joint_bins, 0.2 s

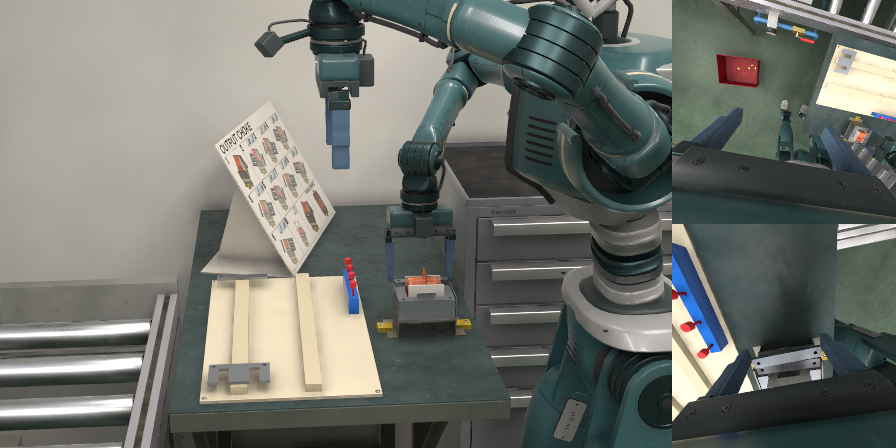R joints 77 80 -115 137 -120 64 -30, 253 -283 72, 0 6 -100, -100 -6 -1, 95. L joints 135 46 -111 96 -59 100 -133, 430 234 442, 0 0 -100, 0 -100 0, 110. Torso joints 482. Base. Camera 515 1585 788, -6 -95 -31, -100 6 -1

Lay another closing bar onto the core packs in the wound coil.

141 123 112 128 126 126 135 198 128 128 128 128 128 128 128 255 129 128 128 128
